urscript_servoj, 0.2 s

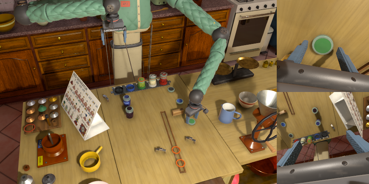R joints 96 53 -82 125 -80 98 -107, 613 -191 578, 0 0 -100, 0 -100 0, 110. L joints 59 41 -89 81 68 -67 68, 805 272 30, 0 0 -100, 40 -92 0, 71. Torso joints 941. Base. Camera 1899 -335 1297, -74 16 -65, 22 98 0
servoj([1.6729, 0.9255, -1.4254, 2.1881, -1.3954, 1.7185, -1.8617]) # right
rq_move(0) # right
servoj([1.0313, 0.7072, -1.5545, 1.4081, 1.1954, -1.1767, 1.1839]) # left
rq_move(91) # left
set_torso([0.941])
set_base([0.000, 0.000, 0.0000])

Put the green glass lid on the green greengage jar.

servoj([1.6728, 0.9258, -1.4254, 2.1890, -1.3954, 1.7183, -1.8611]) # right
servoj([1.0163, 0.6964, -1.5539, 1.3845, 1.1895, -1.1622, 1.1749]) # left
rq_move(184) # left
set_base([0.000, 0.000, 0.0003])
